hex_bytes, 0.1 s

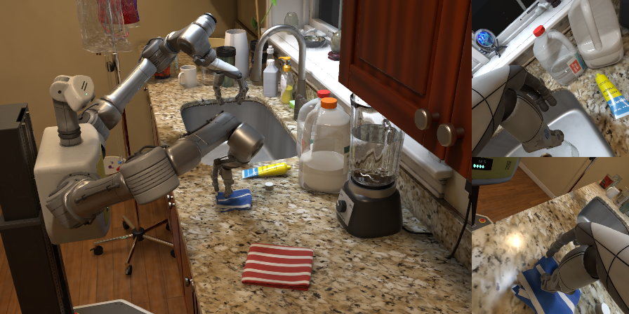R -51 775 1333, 0 100 0, -46 0 89, 63, tips 18 44 132, 25 92 135, 5 154 121, -16 146 115. L -35 597 1632, 2 100 0, -99 2 -16, 40, tips 14 -23 134, 25 -79 135, 6 -79 135, -11 -79 131. Camera 1730, -1 44 90, 100 3 0

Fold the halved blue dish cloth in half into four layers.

80181185E83980280065E8008008008008008008008008008008008008008008008008008009B7800800800800800800800800800800800800
